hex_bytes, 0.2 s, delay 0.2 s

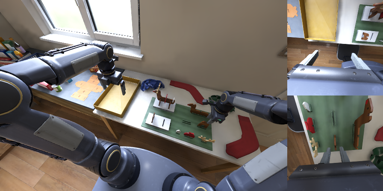R 419 619 308, 0 100 0, 34 0 94, 30. L -164 432 397, 0 100 0, 94 0 -35, 110. Base. Camera 746, 0 77 64, 100 0 0

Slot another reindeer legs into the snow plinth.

7FB80380D8088037F1BAC800800800800800800000800800800
